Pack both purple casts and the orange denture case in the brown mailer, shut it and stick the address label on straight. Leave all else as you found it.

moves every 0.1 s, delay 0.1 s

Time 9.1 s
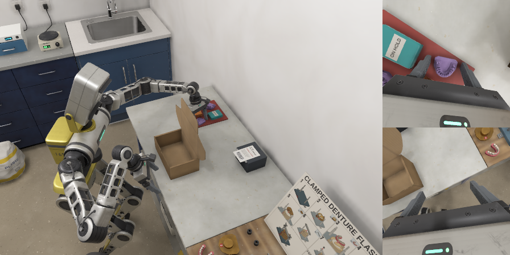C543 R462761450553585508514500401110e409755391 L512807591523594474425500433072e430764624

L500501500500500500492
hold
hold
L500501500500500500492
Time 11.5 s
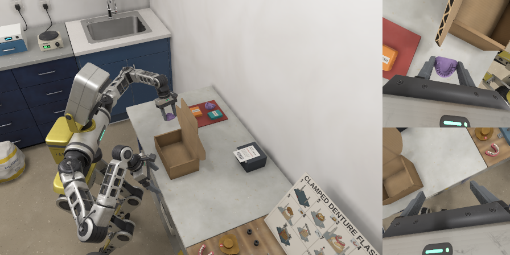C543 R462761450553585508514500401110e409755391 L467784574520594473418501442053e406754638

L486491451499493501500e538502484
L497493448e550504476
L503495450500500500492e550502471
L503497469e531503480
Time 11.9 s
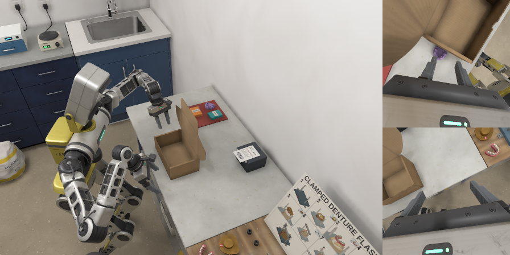C543 R462761450553585508514500401110e409755391 L462781553521594474422500437045e420755631

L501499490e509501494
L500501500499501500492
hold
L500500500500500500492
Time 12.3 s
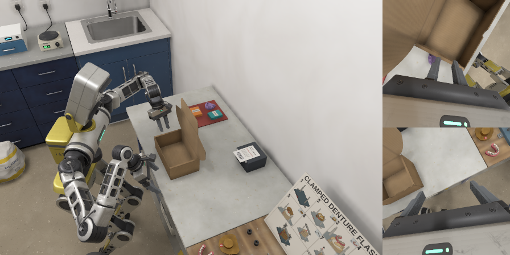C543 R462761450553585508514500401110e409755391 L463781548521594473422500438029e428755626

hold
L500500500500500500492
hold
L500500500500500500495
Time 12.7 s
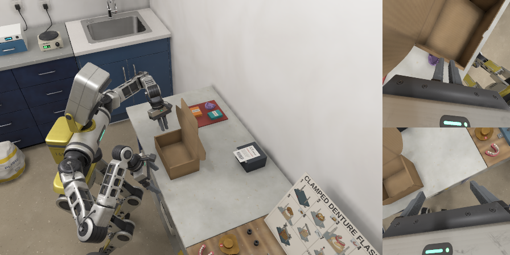C543 R462761450553585508514500401110e409755391 L463781548521594473422500438013e428755626

hold
L499500502500501500540
L497501510497504498540
L494504519494508496540
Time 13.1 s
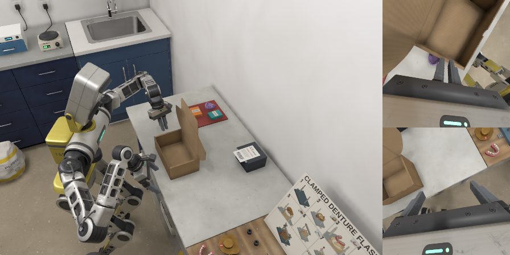C543 R462761450553585508514500401110e409755391 L462781550521593471420500440041e425755628

L490507527491511495530
L491511531490513494500
L497522528492510495500
L503533522495507496500
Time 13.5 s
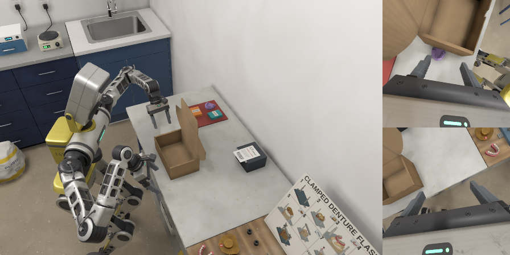C543 R462761450553585508514500401110e409755391 L459785561523588458412500452071e406754638

L506534514
L507527508
L504515503500500500500
hold
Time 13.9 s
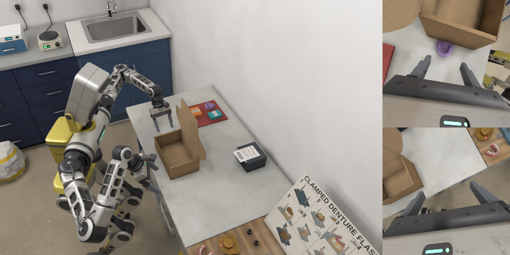C543 R462761450553585508514500401110e409755391 L461798566523586454410500456071e396751640

hold
hold
L505507493500501500500
L510514487
L513519483500501501500
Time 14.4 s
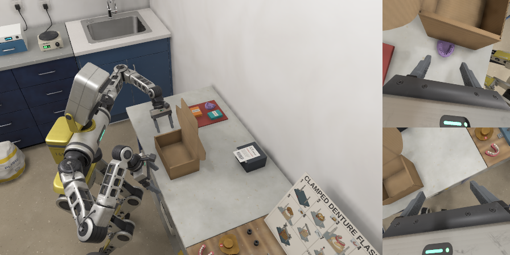C543 R462761450553585508514500401110e409755391 L463800564522586454410500457071e400754639

L513520482500501500500
L511518484500501500500
L507515488
L504511491
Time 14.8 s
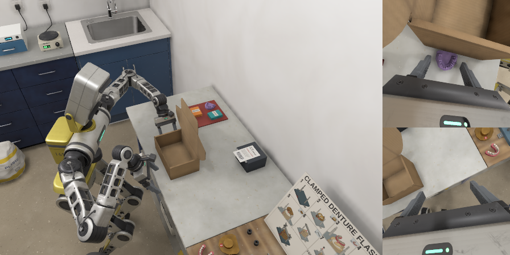C543 R462761450553585508514500401110e409755391 L467807558521586453409500458071e407759637

L502508493
hold
hold
hold
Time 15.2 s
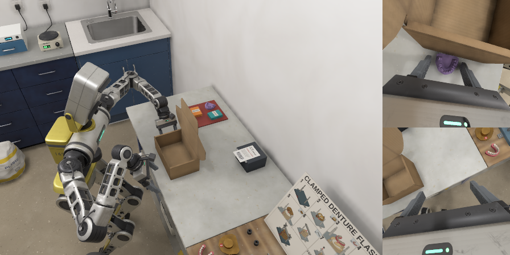C543 R462761450553584508514500401110e409755391 L468809557521586454409500458071e409760636

hold
L502505493
L502502493
L502501494
hold
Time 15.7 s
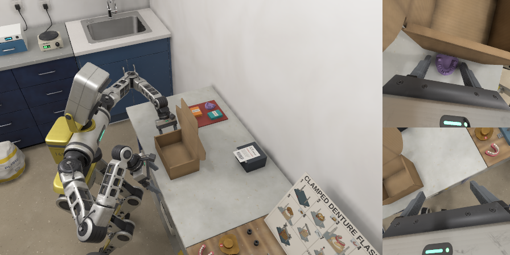C543 R462761450553585508514500401110e409755391 L469809556521586454409500458071e410761636

hold
hold
L500501499499501500492
hold
L500501499500500500492
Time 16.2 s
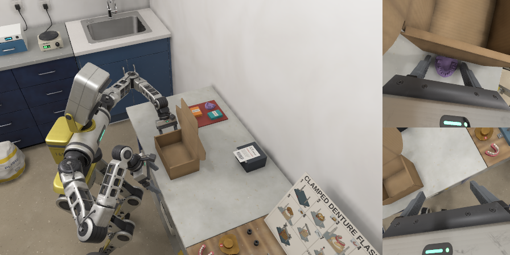C543 R462761450553585508514500401110e409755391 L469809555521586453409500458064e410761636

hold
L500501499500500500492
hold
L500501500
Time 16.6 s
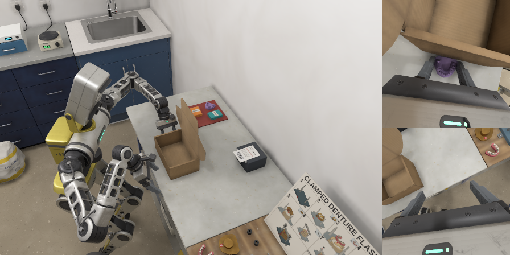C543 R462761450553585508514500401110e409755391 L469809555521586453409500458053e410761636

hold
L500501500500500500492
hold
L496497502
L490491504
L487477506
L488463506
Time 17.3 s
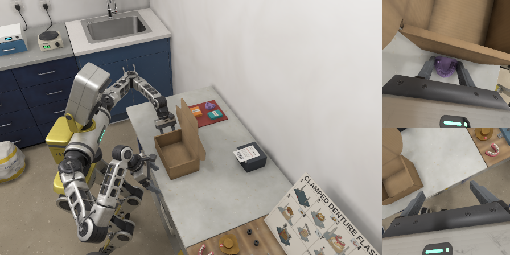C543 R462761450553585508514500401110e409755391 L467807556521586453409500458053e408760636

L491454503
L494449498
L500454487e522497493
L507466471500501501500e541502484
